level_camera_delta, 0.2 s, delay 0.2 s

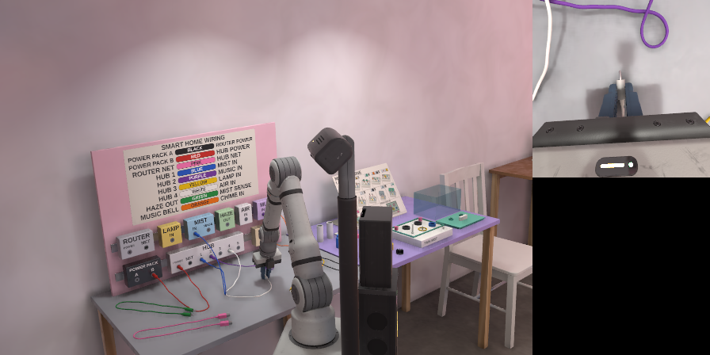R -58 914 1940, -12 94 32, 93 0 37, 12. Base. Camera 1691, -1 25 97, 100 6 0

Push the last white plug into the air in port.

R502463503500500500488 B500500500
